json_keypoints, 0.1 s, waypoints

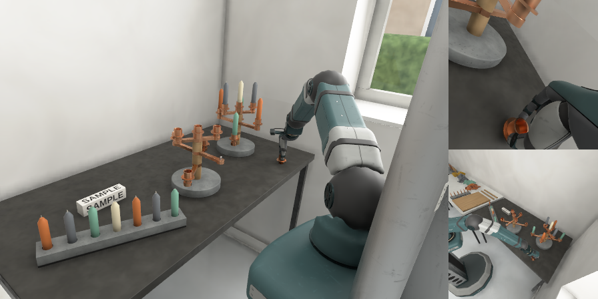R 618 -481 797, 0 0 -100, 74 -67 0, 13, tips 15 29 124, 15 69 125, 6 44 74. Base. Camera -144 509 1342, 69 -60 -40, -63 -77 7
{"arm": {"points": [617.9, -481.8, 916.6, 605.4, -470.5, 796.7, 629.6, -492.3, 796.5], "thumb": [15.0, 28.8, 124.3], "index": [15.2, 69.1, 125.2], "middle": [6.1, 43.7, 74.0]}, "base": [0.0, 0.0, 0.000]}

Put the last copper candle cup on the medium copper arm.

{"arm": {"points": [618.7, -481.0, 916.6, 610.5, -474.5, 796.6, 625.5, -487.6, 796.6], "thumb": [16.0, 37.3, 121.8], "index": [16.3, 58.0, 122.7], "middle": [6.1, 43.7, 72.0]}, "base": [-0.2, 0.0, -0.001]}
